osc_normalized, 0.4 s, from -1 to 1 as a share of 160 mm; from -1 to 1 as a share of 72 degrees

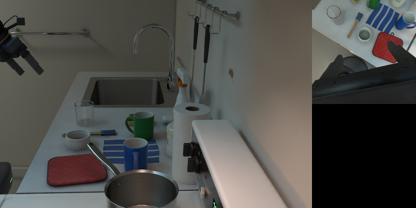R 314 -16 305, 50 27 -82, 70 -69 20, 110. Camera 651 -1252 624, 6 94 -33, 100 -6 2

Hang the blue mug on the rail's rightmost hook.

[0.033, -0.008, -0.006, -0.019, -0.006, 0.035, -1.00]
